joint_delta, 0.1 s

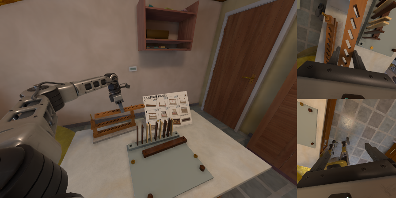R joints 122 58 -87 120 -59 107 -113, 320 -220 411, 0 0 -100, 0 -100 0, 110. L joints 102 79 -101 71 -82 83 -34, 441 552 247, 16 -9 -98, -44 -90 1, 38. Torso joints 478. Base. Head 39 25. Camera 112 58 584, 70 57 -42, 63 -78 0

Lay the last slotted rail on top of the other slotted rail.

R500500500500500500499500 L493475514364502520400492 B500500500
